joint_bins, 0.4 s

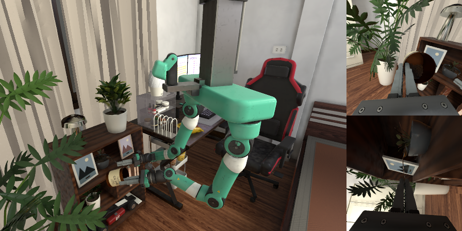R joints 51 12 51 -70 58 -33, 426 -412 588, 100 5 2, 2 -1 -100, 2. L joints -47 5 100 -52 -37 -115, 429 -94 701, 94 -31 -16, -27 -93 25, 5. Torso joints 15. Base. Camera 456 708 1368, -32 -87 -37, -94 35 1

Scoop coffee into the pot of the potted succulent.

129 151 92 133 133 117 1 128 128 128 128 128 128 11 128 128 128 128
